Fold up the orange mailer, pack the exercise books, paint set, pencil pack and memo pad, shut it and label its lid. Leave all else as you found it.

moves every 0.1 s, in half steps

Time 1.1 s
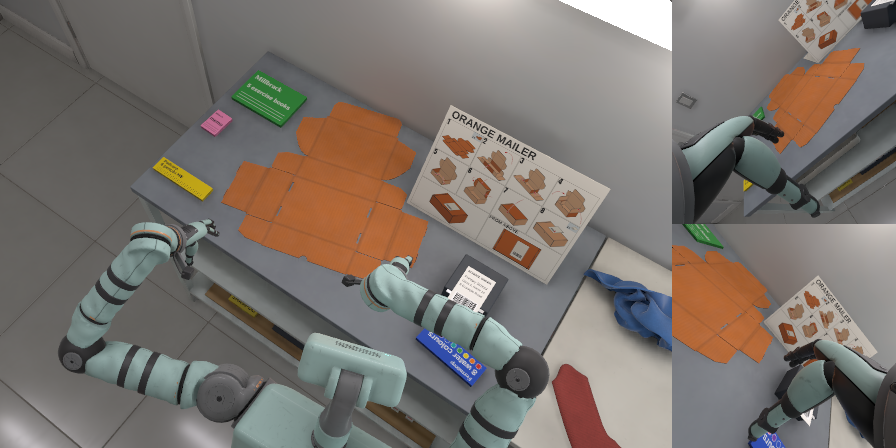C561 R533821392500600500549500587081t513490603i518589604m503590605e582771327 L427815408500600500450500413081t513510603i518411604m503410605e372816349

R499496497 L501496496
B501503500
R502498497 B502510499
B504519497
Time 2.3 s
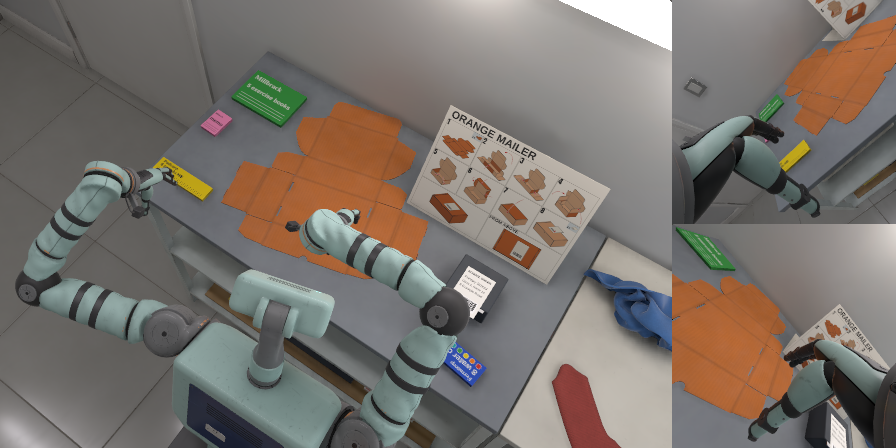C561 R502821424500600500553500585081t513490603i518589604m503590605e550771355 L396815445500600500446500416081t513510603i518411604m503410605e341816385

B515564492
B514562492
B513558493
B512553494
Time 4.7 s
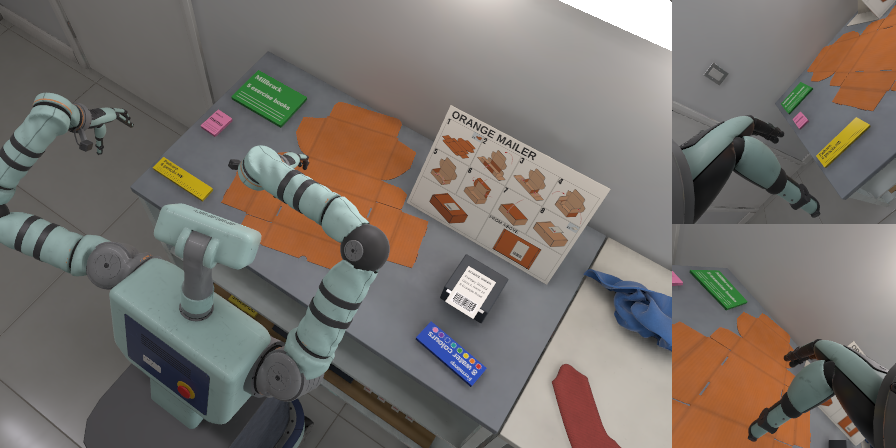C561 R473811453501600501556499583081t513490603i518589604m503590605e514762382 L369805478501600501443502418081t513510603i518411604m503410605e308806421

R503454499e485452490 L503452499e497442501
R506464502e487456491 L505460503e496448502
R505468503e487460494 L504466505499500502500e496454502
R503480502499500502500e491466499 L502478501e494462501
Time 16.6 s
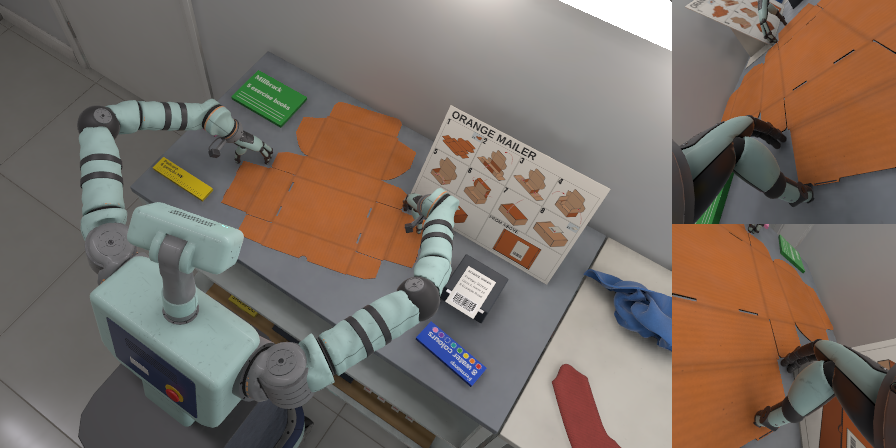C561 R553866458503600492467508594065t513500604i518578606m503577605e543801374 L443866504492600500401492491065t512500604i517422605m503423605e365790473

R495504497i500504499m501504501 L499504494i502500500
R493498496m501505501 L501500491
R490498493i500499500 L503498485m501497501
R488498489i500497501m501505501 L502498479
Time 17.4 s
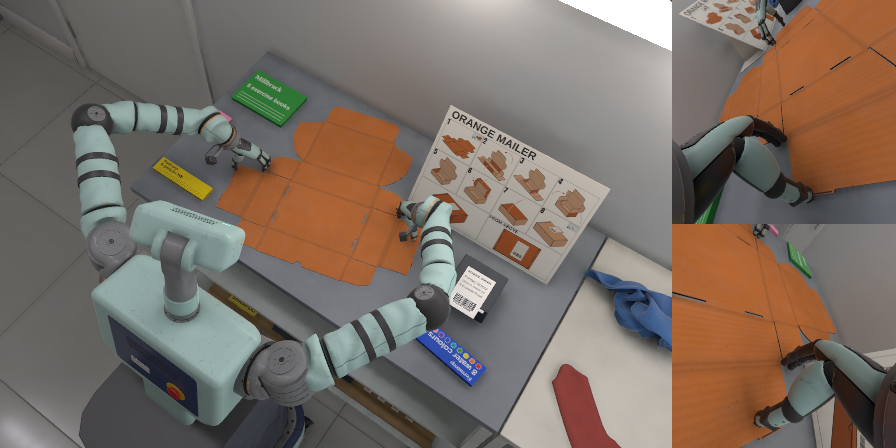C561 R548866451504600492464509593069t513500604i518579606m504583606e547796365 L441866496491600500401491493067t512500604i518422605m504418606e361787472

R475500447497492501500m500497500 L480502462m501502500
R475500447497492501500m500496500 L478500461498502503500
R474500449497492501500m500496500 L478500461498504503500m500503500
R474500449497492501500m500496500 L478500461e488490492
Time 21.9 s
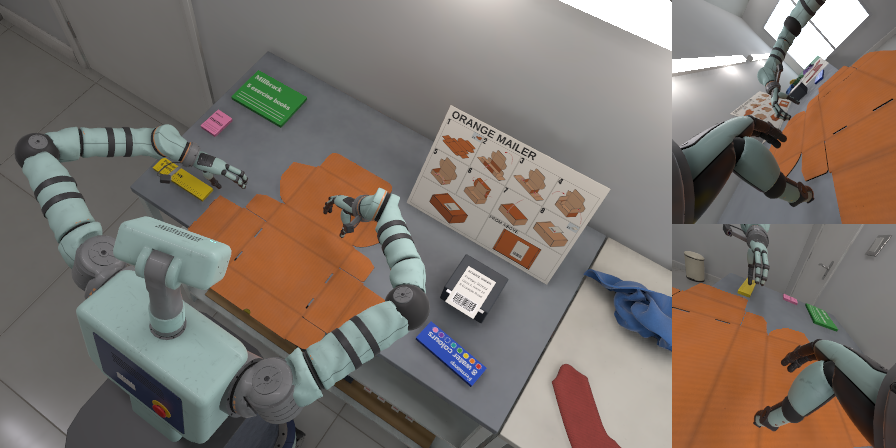C561 R499854445472595484451500587066t513500604i518579605m503578605e534794362 L431848469541591491411542520066t512500604i517422605m504422605e331791450

B447500500
B454500500
B465499500
B480499500
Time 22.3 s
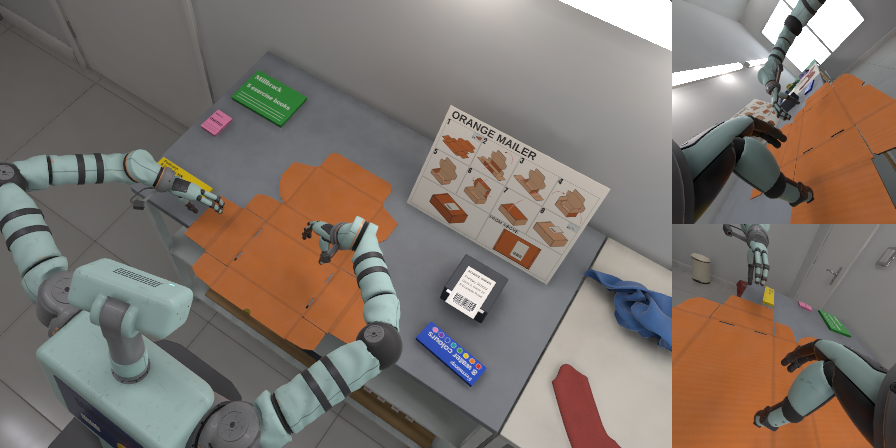C561 R487853428472595484451500587066t513500604i518579605m503578605e522795346 L419848451541591491412542520066t512500604i517422605m504422605e321791434

hold
hold
hold
hold
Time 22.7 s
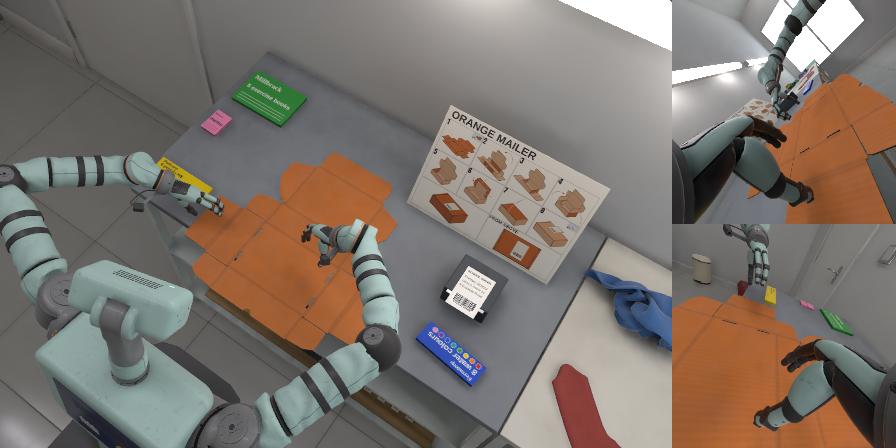C561 R487855428471594484451500587066t513500604i518579605m503578605e521795345 L419849452541591490411542519066t512500604i517422605m504422605e320791432

hold
hold
hold
hold
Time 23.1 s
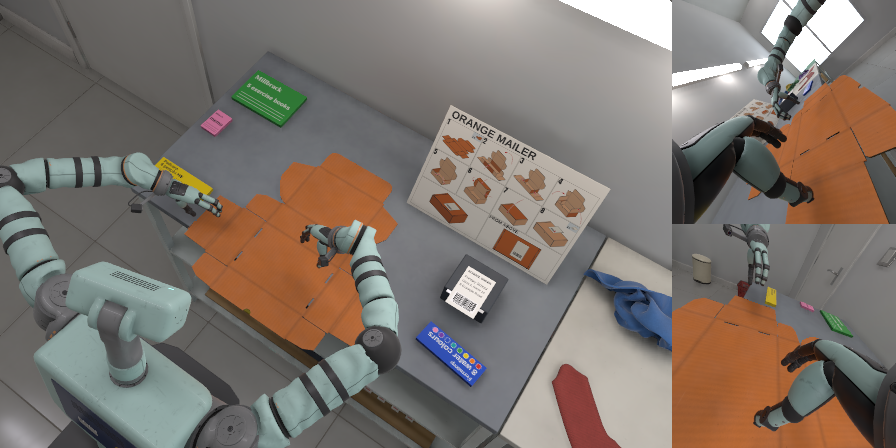C561 R487854427472595484451500587066t513500604i518579605m503578605e521794344 L419848450541591491411542520066t512500604i517422605m504422605e320791432

hold
hold
R504500505t500506500i500495500m500494500 L493504464497500483500t500494500i500505500m500505500
R512504515t500512500i500489500m500489500 L487512433494500469500t500489500i500511500m500511500
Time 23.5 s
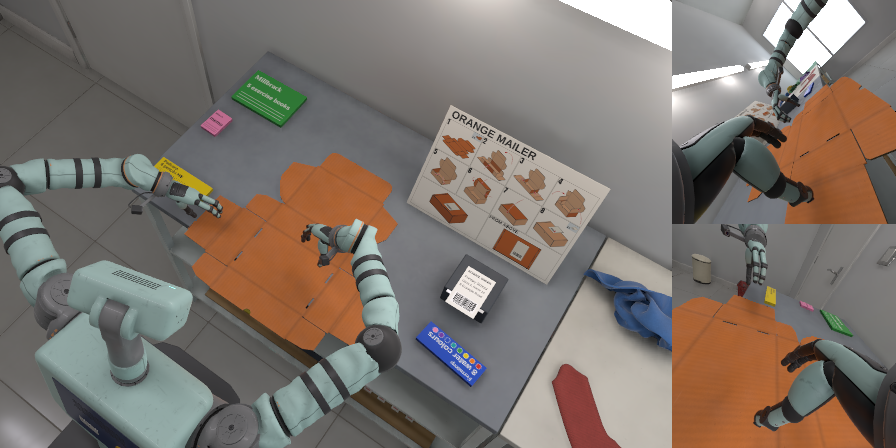C561 R487854428471594484451500587064t513501604i518578605m503577605e521795345 L419849448546588490414547519064t513499604i517423605m504422605e318792431

R513506521t500513500i500488500m500488500 L484516427492500466500t500488500i500512500m500512500
R513504521t500512500i500488500m500488500 L484516427491502463500t500488500i500512500m500512500
R513504521t500503500i500498500m500499500 L485518425491502463500t500498500i500502500m500501500
R513506521t501513498i500492499m500496499 L487518426493500464500t501488498i500508499m500504499
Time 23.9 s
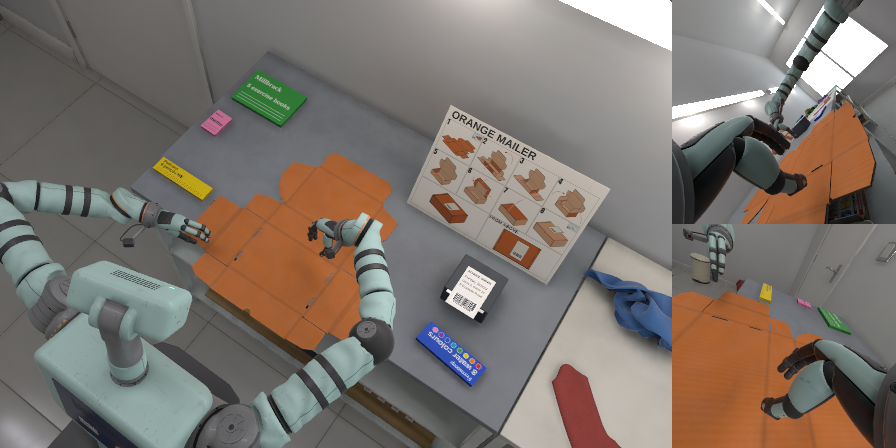C561 R490856433471594484451500587037t513514604i518564605m503564605e518798350 L416853431568572484430569516038t513486605i517436605m504435605e311800427

R514506519t500502500i500496500m500497500 L487516426493500464500t500498500i500504500m500504500
R514506519t500502500 L488516425493500464500t500497500
R514506519t500506499i500495499m500498500 L498522421493500464500t500492499i500506499m500503499
R512508518t501518496i500488497m500495499 L512528421494500467500t500500501i501500500m500501500e509594497
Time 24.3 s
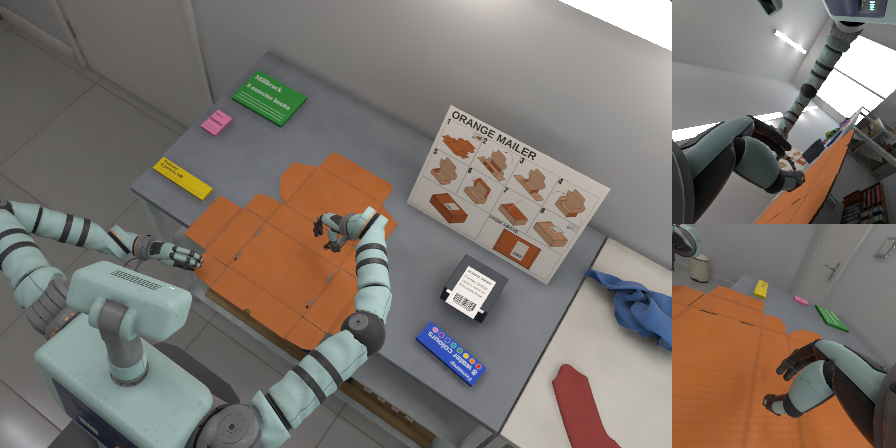C561 R493858438471594484451500587029t513519604i518560605m503561605e514801355 L414857415585550482452587511029t513481604i517441605m504439605e308813424

R508524510t500501500i500499500m500499500 L539534428495498475500t500501500
R503540499t499493502i500505502m500500501 L565540433497496483500i500497501
R501536496t499489502i500508502 L576542438498496489500t500502500
R499520497 L573538445499496490500
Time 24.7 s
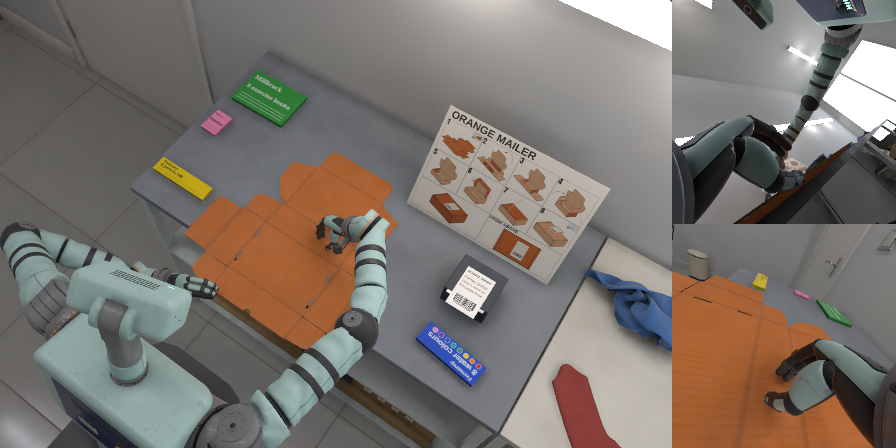C561 R494865440471594484451500587027t513520604i518559606m503560605e511807357 L427865400592535483466594506030t513482604i518440605m504439605e315840422

R499514497t500498500 L541522482
R499518494 L509506523500498500500
Rm499502502 L496500541
R501516496 L498498539
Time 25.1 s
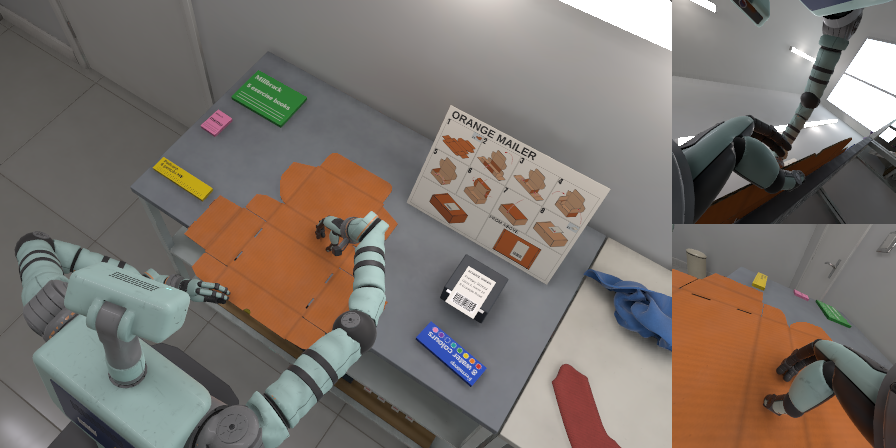C561 R494866440471595485451499587029t512518604i518561606m504559603e511808358 L432868402593532484468595505030t513482604i518439606m504439605e320845421

Rm499503503 L500496524
hold
Rm499504504 L502498501
hold
Rm499505505
hold
Rm499506505
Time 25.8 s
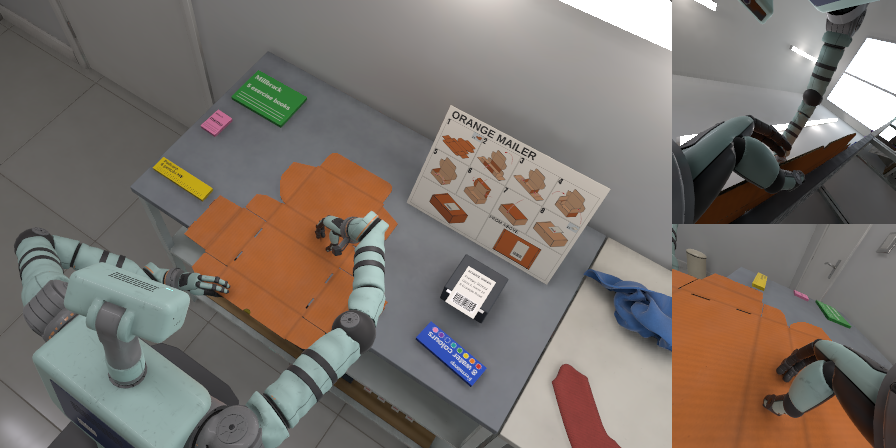C561 R494866440471595486451498587029t513518604i518561606m504558604e511808358 L431868405593532484468595506030t513482604i518439606m504439605e320843422

Rm498507505 L506496499
Rm498508505
L503498499
Rm498509505
Rm498510505
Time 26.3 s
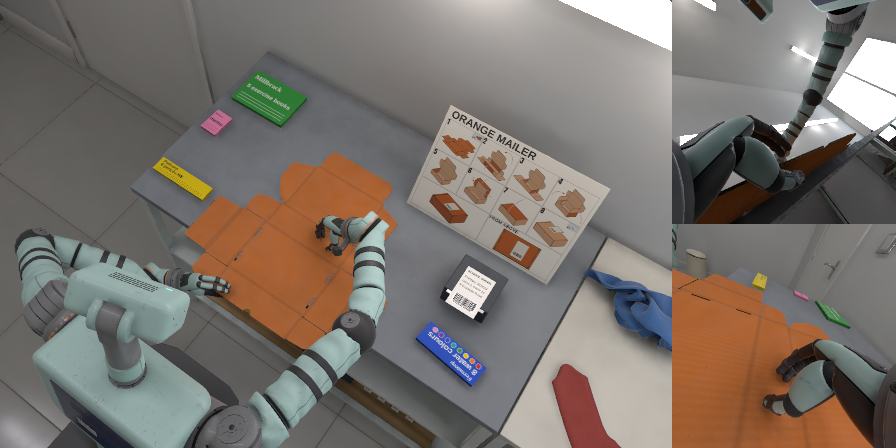C561 R494866440471595486451498587029t513518604i518561606m504558604e511808358 L432868405593532484468595506030t513482604i518439606m504439605e320844422

L502478501502502501500
Rm498511505 L505442503501504503500e494462520
L510418507499504504500e493448524
Rm498512505 L512412511501504506500e493444524
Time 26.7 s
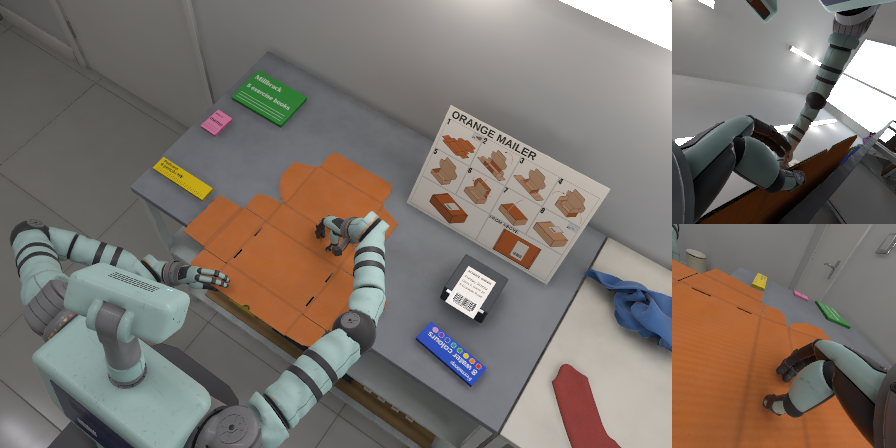C561 R494866440471595486451498587029t513518604i518561606m504558604e511808358 L432858406592535483466594507031t513483604i518440606m504439605e319837426

L514414514501504506500
Rm498512505 L518416520501504506500t499499500
Rm498513505 L523418527501506506500t499498500
L526420532501506506500t499497500
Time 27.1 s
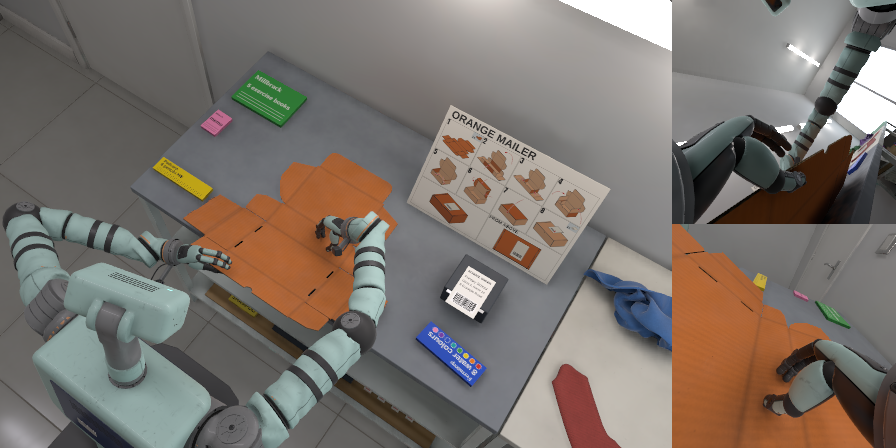C561 R494866440471595486451498587029t513518604i518561606m504559605e511808358 L436839410590539479462592509032t513484605i518440606m504439605e319824431

Rm498514505 L530424537501504506500
L531430543501504506500t500496500
Rm497515505 L535434548501504506500t500495499
L540438551502504504500
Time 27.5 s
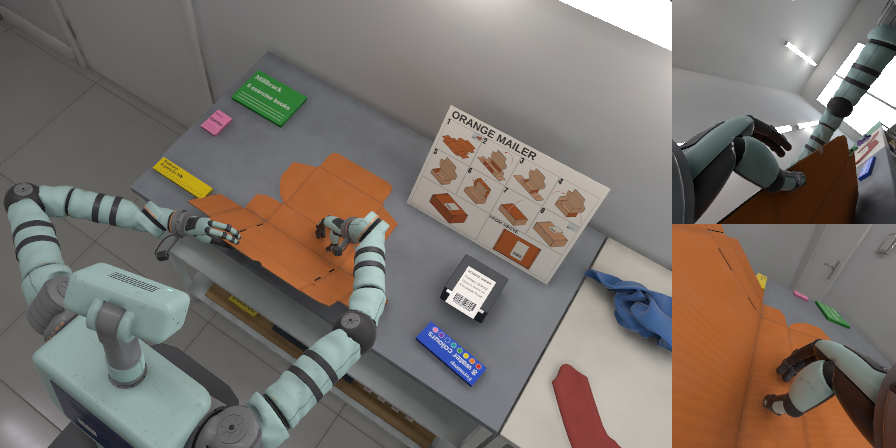C561 R494866440471595486451498587029t513518604i518561606m504559605e511808358 L442824420587544476458590511032t513484605i518440606m504439605e325811436

L542446555502504504500t500495499
Rm497516505 L544450561501502506500
L535464548501502506500
L517482521
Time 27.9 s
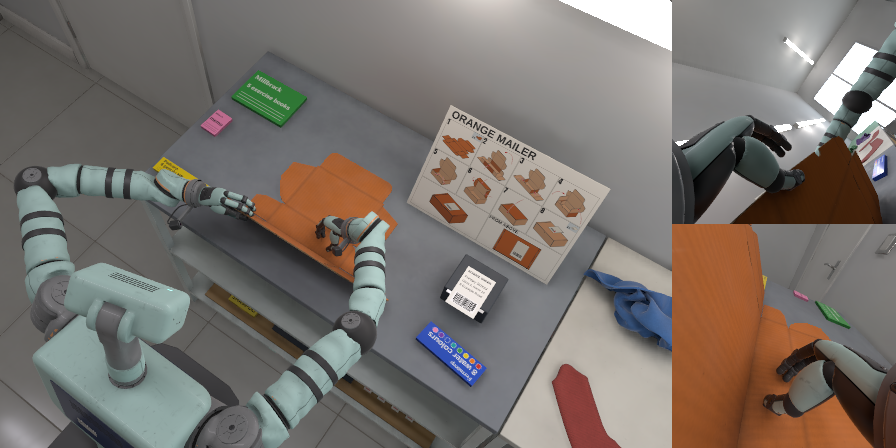C561 R494866440471595486451498587030t513518604i518561606m503559605e511808358 L451814431584547474455588514029t513481604i518440606m504439605e333802441

Rm497517505 L494506491501498498500
L472530459499496494500
L460546444499496494500e459542482
Rm497518504 L460554442499496494500t499500500e458546479
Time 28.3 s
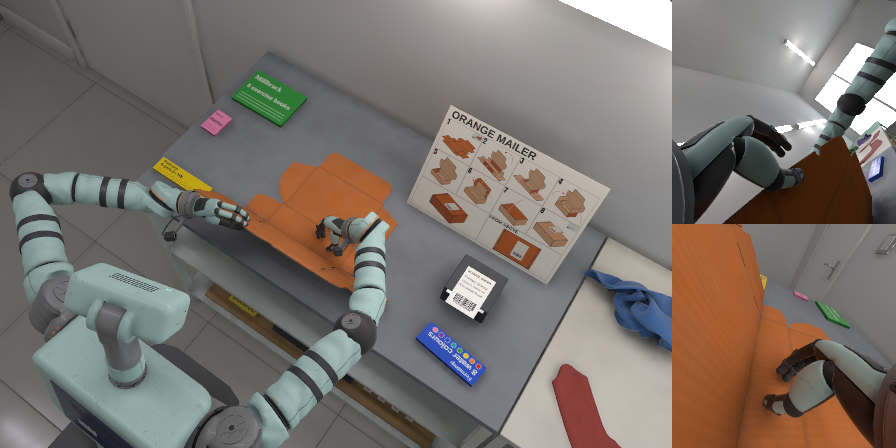C561 R494866440471595486451498587030t513518604i518561606m503560605e511808357 L445819424586545476457589513027t513479604i518440606m504439605e328807438

L463560444497496493500e464554478
L467568449497496493500t499501500
L470574455499496494500t499502500
L472576462499496494500t499502500
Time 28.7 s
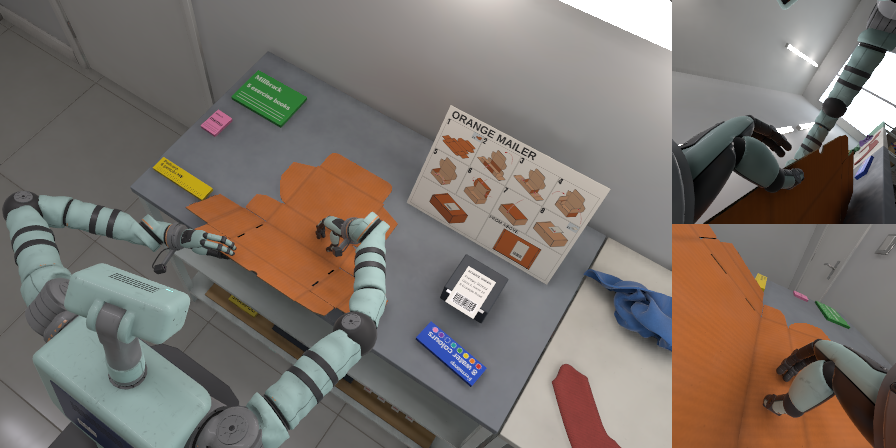C561 R494866440471595486451498587030t513518604i518561606m503560605e511808357 L438834413589540479461592510028t513480604i518440606m504439605e321820433

R493500496498498496500m497518504 L477580465498496496500
R486462493500492493500 L480582469496496495500t500501500
R471444490505486489500 L484570477499496494500
R456450483513480485500m502493499 L488548482
